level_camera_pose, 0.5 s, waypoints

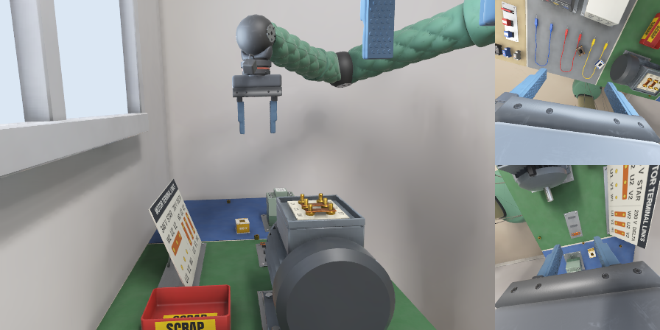R 22 56 854, 0 100 -1, -100 0 -4, 60. L 104 -43 221, 0 100 0, -11 0 99, 110. Base. Camera 389, 0 16 99, 100 3 0
R506514464500600499400500496060 L526489305500600500489500599110 B500500500

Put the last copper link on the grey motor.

R509553484500600500400500496060 L526489306
